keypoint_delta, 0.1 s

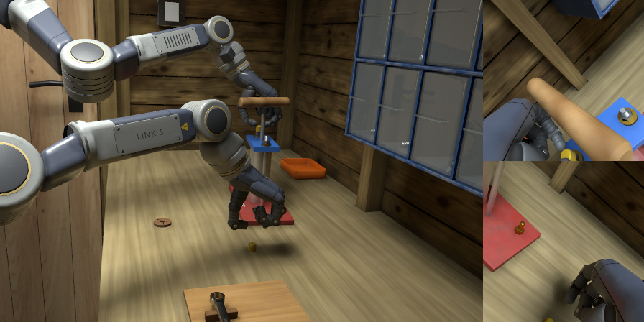R 42 337 726, -4 100 2, 94 2 34, 15, tips 17 26 106, 17 68 108, 6 44 74, -9 40 66, -22 39 59. L 55 202 998, 0 100 0, -100 0 -5, 3, tips 17 -33 106, 18 -57 108, 7 -45 64, -10 -43 57, -22 -41 51. Base. Camera 377, 1 27 96, 100 -5 0

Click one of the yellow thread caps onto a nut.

R501501500504499502496499499t500500500i500500500m501500500r500500500l500500500 L501514500501500501492501501t501489495i502511494m500500499r500500499l500500500 B500500500
